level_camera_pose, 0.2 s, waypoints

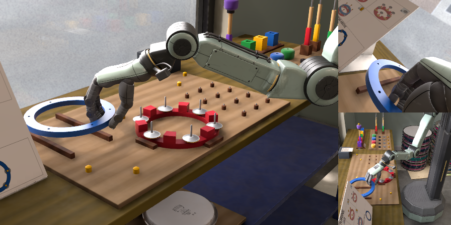R -148 456 1011, -25 97 -2, -96 -25 16, 22, tips 21 36 149, 27 80 150, 5 74 150, -16 75 146. Camera 1320, 0 40 92, 100 -1 0
R463614503475597498404475516022t500500500i500500500m500500500r500500500

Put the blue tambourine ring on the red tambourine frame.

R473610504475597500406475522006t501525492i499485496m500493497r501496499
